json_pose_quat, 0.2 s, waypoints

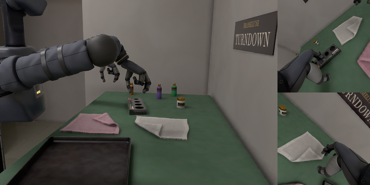R 523 33 188, 2 0 -100, 99 -15 2, 43, tips 15 19 124, 24 77 125, 7 77 125, -10 40 66, -22 39 59. L 402 382 175, 2 0 -100, -99 16 -2, 43, tips 15 -19 124, 24 -77 125, 6 -78 125, -10 -40 66, -22 -39 59. Base. Camera 405 -1006 404, 12 97 -21, 99 -12 1
{"right": {"position": [0.523, 0.033, 0.188], "rotation": [0.009, 0.760, 0.650, 0.008], "gripper": 0.043, "thumb": [0.015, 0.019, 0.124], "index": [0.024, 0.077, 0.125], "middle": [0.007, 0.077, 0.125], "ring": [-0.010, 0.040, 0.066], "little": [-0.022, 0.039, 0.059]}, "left": {"position": [0.402, 0.382, 0.175], "rotation": [0.006, -0.650, 0.760, -0.006], "gripper": 0.043, "thumb": [0.015, -0.019, 0.124], "index": [0.024, -0.077, 0.125], "middle": [0.006, -0.078, 0.125], "ring": [-0.010, -0.040, 0.066], "little": [-0.022, -0.039, 0.059]}, "base": [0.000, 0.000, 0.000]}

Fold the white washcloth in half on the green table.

{"right": {"position": [0.527, 0.023, 0.173], "rotation": [0.009, 0.770, 0.638, 0.008], "gripper": 0.046, "thumb": [0.015, 0.016, 0.124], "index": [0.023, 0.078, 0.125], "middle": [0.007, 0.078, 0.125], "ring": [-0.010, 0.040, 0.065], "little": [-0.021, 0.039, 0.060]}, "left": {"position": [0.438, 0.348, 0.164], "rotation": [0.009, -0.640, 0.769, -0.009], "gripper": 0.047, "thumb": [0.015, -0.016, 0.124], "index": [0.024, -0.078, 0.125], "middle": [0.007, -0.078, 0.125], "little": [-0.021, -0.039, 0.060]}}
